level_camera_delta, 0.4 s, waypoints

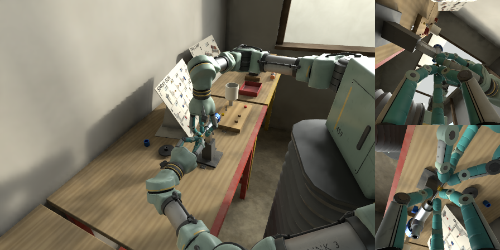R 29 473 638, -1 100 0, -88 0 47, 14, tips 0 -19 146, 11 6 147, -11 6 147. L 10 479 592, 47 1 88, -76 -50 41, 0, tips 0 7 146, 7 -3 147, -7 -3 147. Base. Camera 644, -3 57 82, 100 6 0

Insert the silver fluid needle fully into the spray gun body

R501486500500500500504t500503500i503503500m497503499 L500500500t500496498i491503496m509503496 B500500500
